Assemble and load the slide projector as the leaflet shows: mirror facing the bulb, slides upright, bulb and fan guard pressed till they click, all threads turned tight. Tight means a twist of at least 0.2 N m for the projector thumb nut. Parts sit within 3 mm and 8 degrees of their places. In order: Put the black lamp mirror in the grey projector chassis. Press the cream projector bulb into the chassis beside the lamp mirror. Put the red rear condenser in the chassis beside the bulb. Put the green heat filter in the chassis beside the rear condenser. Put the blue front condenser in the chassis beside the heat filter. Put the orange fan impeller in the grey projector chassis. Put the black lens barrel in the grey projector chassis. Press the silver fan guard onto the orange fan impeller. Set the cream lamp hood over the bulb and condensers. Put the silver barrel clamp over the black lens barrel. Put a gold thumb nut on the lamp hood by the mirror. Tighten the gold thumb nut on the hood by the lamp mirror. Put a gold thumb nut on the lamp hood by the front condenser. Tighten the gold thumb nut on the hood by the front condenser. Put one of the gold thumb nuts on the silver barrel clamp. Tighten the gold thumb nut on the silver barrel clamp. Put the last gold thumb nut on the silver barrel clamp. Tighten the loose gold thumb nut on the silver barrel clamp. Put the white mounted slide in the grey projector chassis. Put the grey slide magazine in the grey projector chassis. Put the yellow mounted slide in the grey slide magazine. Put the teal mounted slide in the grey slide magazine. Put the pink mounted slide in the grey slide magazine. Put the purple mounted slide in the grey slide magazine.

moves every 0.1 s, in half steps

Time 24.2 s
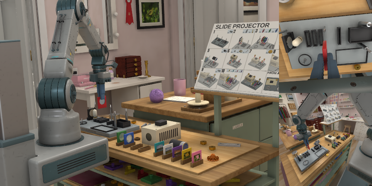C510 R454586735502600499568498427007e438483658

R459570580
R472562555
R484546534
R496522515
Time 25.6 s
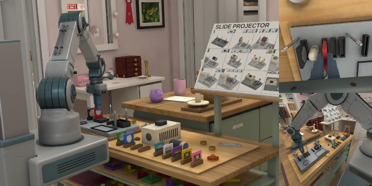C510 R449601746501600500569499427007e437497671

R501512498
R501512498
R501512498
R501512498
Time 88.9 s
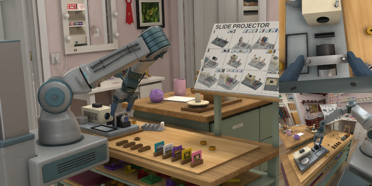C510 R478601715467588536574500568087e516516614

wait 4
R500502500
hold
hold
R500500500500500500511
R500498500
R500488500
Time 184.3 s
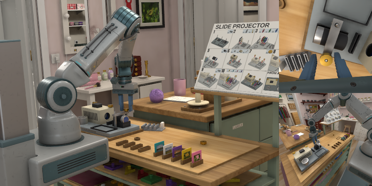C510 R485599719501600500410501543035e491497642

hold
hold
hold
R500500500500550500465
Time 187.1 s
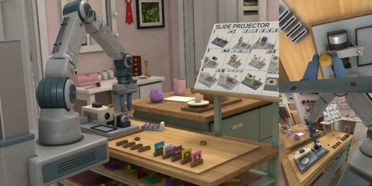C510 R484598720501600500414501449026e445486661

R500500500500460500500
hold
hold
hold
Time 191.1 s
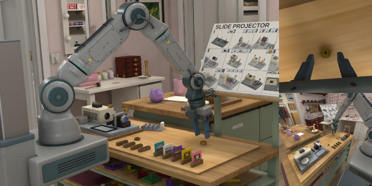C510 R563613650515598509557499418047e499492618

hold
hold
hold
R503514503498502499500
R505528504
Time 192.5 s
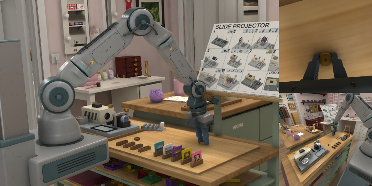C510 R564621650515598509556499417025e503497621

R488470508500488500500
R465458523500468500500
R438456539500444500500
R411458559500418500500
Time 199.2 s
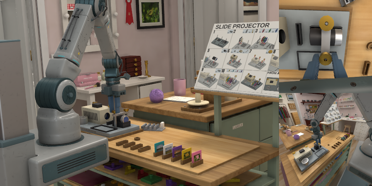C510 R472597708501600500568499427025e459478645

R499504502500630500500
R499504502500628500500
R499504502500628500500
R499504502500628500500e470502511
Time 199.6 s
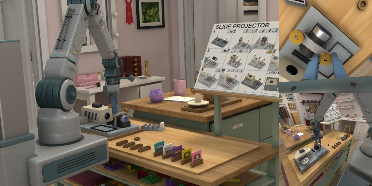C510 R472597708501600500485500401025e451477648

R499504502500630500500
R499504502500630500500
R499504502500612500510
R499504502500528500500
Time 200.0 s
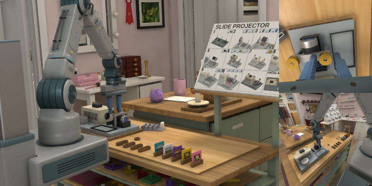C510 R472597708501600500419500442035e445478650

R500502500500438500500
R501498498500386500500
R500498500500374500500
R499500502500372500500
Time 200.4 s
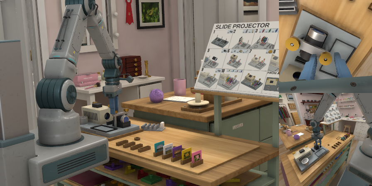C510 R472597708501600499483500401035e449478649

R500500500502374501500
R500500500502374501500
R500500500500374500500
R500500500500374500500e543506486
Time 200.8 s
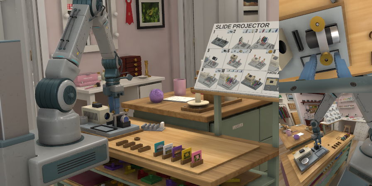C510 R472598708501600500566499425035e456478646

R500500500500374500500
R501500498500374500500
R498500499500372500500
R498500499500374500500
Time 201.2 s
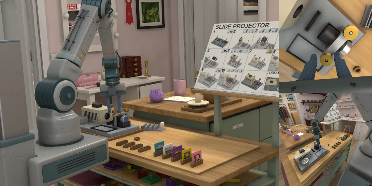C510 R472598708501600500600499505035e465479643

R501500498500374500500
R501500498500374500500
R500500500500374500500
R500500500500374500500
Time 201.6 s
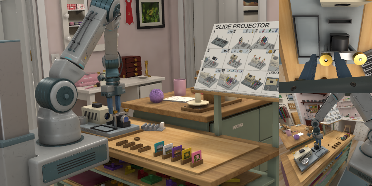C510 R472598708501600500559499581035e473482640

R500500500500374500500e550524487
R501500498500374500500
R501500498500374500500
R500500500500372500500
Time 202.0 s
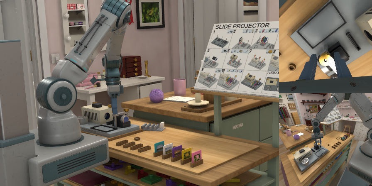C510 R472598708501600500473501596035e483487638

R500500500500372500500
R502500501500374500500
R502500501500382500500
R500500500500424500500
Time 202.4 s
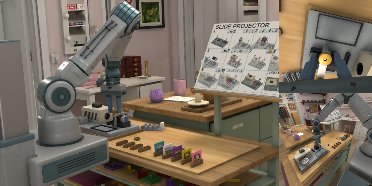C510 R472598708501600500410501544035e492493636

R500502500500470500500
hold
hold
R500500497500550500465
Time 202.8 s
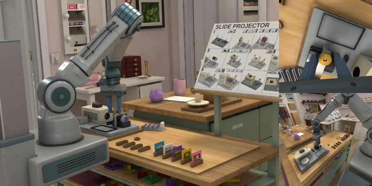C510 R472598708501600500409501541035e493494635

R500500497500600500500e472474505
R498498499500626500500
R498498499500626500500
R498498499500626500500
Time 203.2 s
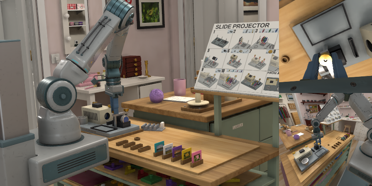C510 R472598708501600500472500596025e486489637

R497498500500628500500
R497498500500628500500
R497498500500626500500
R497498500500626500500
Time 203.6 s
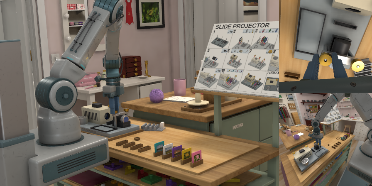C510 R472598708501600500557499582025e476483640

R497498500500626500500e458484512
R497498500500626500500
R497498500500626500500
R499498502500628500500
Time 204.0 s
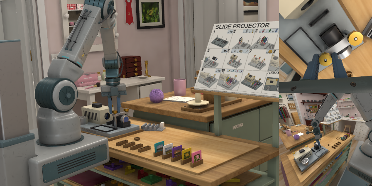C510 R472598708501600500600499506025e467480643

R499498502500628500500
R499498502500626500500
R499498502500626500500
R499498502500626500500
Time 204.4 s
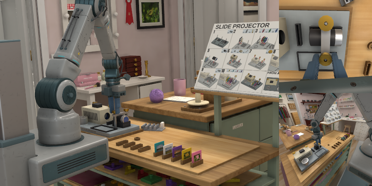C510 R472598708501600500567499426025e459478645

R499498502500626500500e470496511
R499498502500626500500
R499498502500626500500
R499498502500626500500
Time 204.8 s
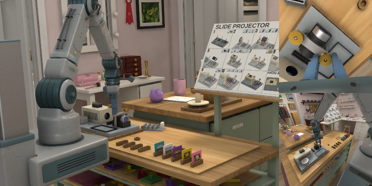C510 R472598708501600500484500401025e452478648

R499498502500626500500
R499498502500626500500
R499498502500610500510
R499498502500528500500
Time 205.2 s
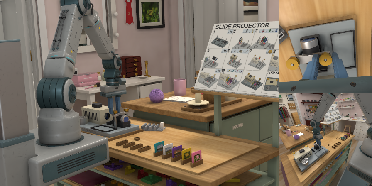C510 R472597708501600500419501442035e444478651

R499498502500436500500
R501500498500384500500
R501500498499374502500
R498500499499372502500
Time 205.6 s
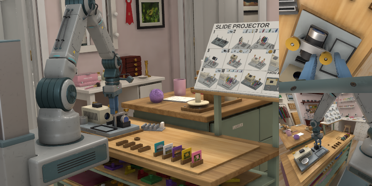C510 R472597708501600500483500402035e449478649

R500500500500372500500
R501500498500374500500e543502484
R501500498500374500500
R501500498500374500500
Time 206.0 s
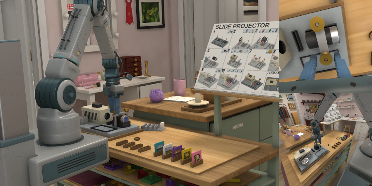C510 R472598708501600500566499425035e458478646

R498500499500374500500
R497500500500374500500
R500500500499374502500
R501500498499374502500
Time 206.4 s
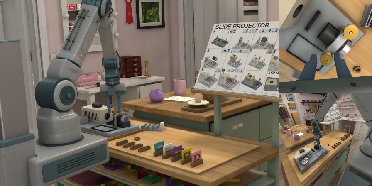C510 R472598708501600500600499505035e465479643

R501500498500374500500
R500500500500374500500
R500500500500374500500
R500500500500374500500e550522484
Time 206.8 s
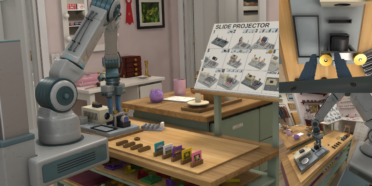C510 R472598708501600500559499581035e473482641

R500500500500374500500
R501500498500374500500
R500500500500372500500
R500502500500372500500
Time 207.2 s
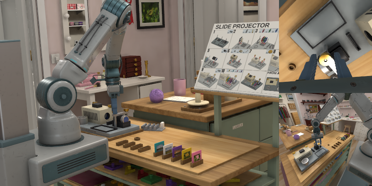C510 R472598708502600500473501596035e483487638

R502502501499374502500
R503500500499374502500
R500500500502382501500
R500500500502424501500
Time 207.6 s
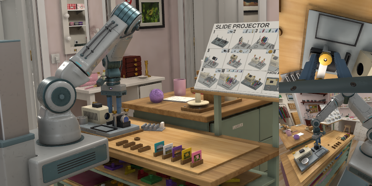C510 R472598708501600500410501544035e492494635

R500500500500470500500
R500500500
R498500499500500500500
R498500499500508500465
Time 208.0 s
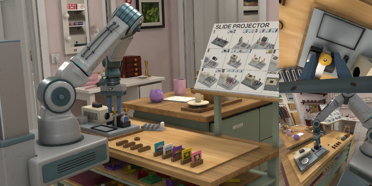C510 R472598708501600500408501539035e493495635

R500500500500550500500
R500500500500596500500
R498500499500622500500e461470509
R498500499500626500500
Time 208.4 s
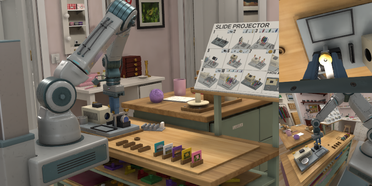C510 R472598708501600500451500587025e488490636

R498500499500626500500
R498500499500628500500
R498500499500628500500
R498500499500626500500
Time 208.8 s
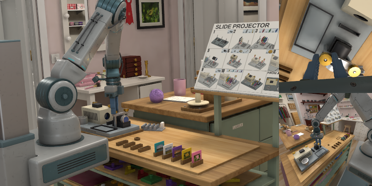C510 R472598708501600500538499592025e478484639

R497500500500626500500
R497500500500626500500e462484515
R497500500500626500500
R497500500500626500500
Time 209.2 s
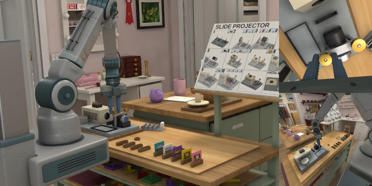C510 R472598708501600500596499528025e470481642

R497500500499628502500
R497500500499628502500
R497500500500626500500
R497500500500626500500
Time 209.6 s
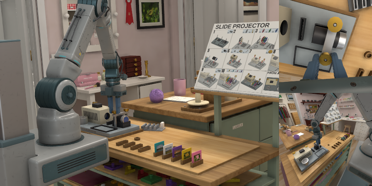C510 R472598708501600500582499443025e461478645

R497500500500626500500
R499500502500626500500
R499500502500626500500e470500511
R499500502500626500500
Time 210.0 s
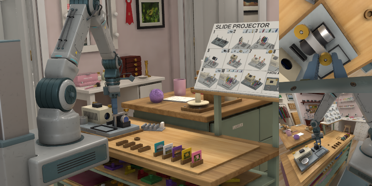C510 R472598708501600500507500400025e454478647

R499500502500626500500
R499500502500626500500
R499500502500626500500
R499500502500610500510
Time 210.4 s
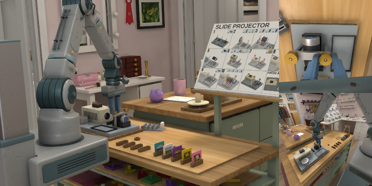C510 R472598708501600500427501432027e446478650

R499500502500528500500
R500500500500436500500
R501500498500384500500
R501500498500374500500
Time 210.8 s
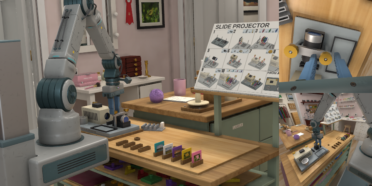C510 R472598708501600500461500408035e448478649

R498500499500372500500
R500500500499372502500
R500500500499374502500
R500500500500374500500
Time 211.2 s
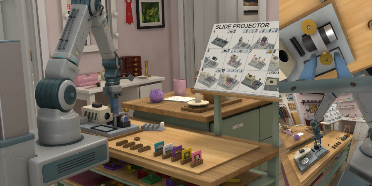C510 R472598708501600500548499412035e455478647

R500500500500374500500e543504484
R500500500500374500500
R501500498500374500500
R498500499500374500500
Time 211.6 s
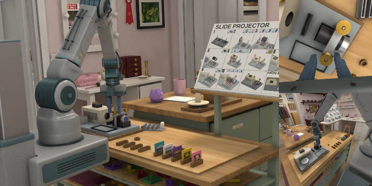C510 R472598708502600500598498483035e463479644

R498500499500374500500
R500500500499374502500
R501500498499374502500
R501500498500374500500
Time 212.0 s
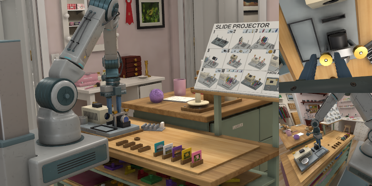C510 R472598708501600500575499566035e472482641

R500500500500374500500
R500500500500374500500
R500500500500372500500e553526484
R501500498502372501500
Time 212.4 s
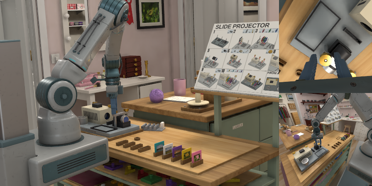C510 R472598708502600500495500600035e481486639

R502500501502374501500
R500502500500374500500
R500502500500374500500
R500500500500382500500
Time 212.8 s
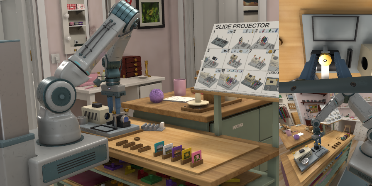C510 R472598708501600500419501559035e490492636

R502500501500424500500
R500500500500470500500
hold
R498500499500500500500
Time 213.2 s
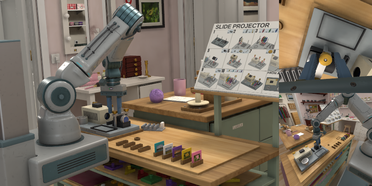C510 R472598708501600500408501539035e494495635

R500500500500508500465
R500500500500550500500
R500498500500596500500
R498498499500622500500
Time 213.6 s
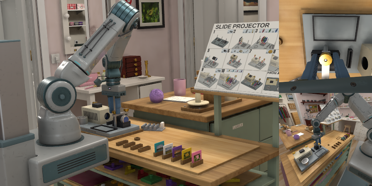C510 R472598708501600500433501574025e490492636

R498500499500626500500e458470512
R498500499500626500500
R498500499500626500500
R498500499500626500500
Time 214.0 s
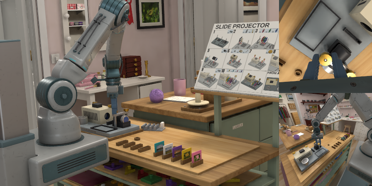C510 R472598708501600500516499599025e481486638

R498500499500626500500
R498500499498628499500
R498500499498628499500
R498500499500626500500e463488513
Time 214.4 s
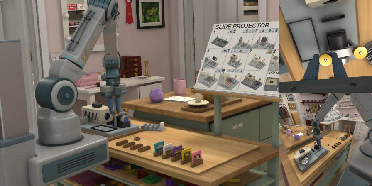C510 R472598708502600500587499549025e471481641

R497500500500626500500
R497500500500626500500
R497500500500626500500
R497500500500626500500
